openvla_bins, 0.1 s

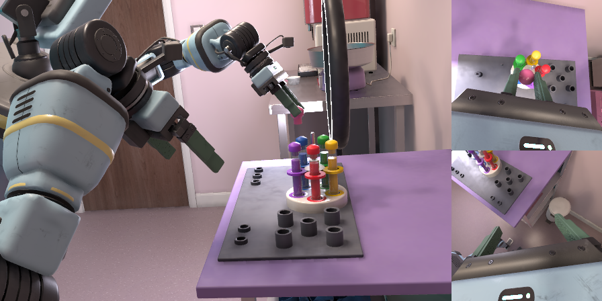R -54 8 770, 56 60 57, 63 14 -76, 110. L 166 -97 1237, 64 77 1, -31 27 -91, 30. Camera 482, -11 -96 -26

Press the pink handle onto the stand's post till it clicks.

128 128 128 128 128 128 255 128 128 128 128 128 128 48
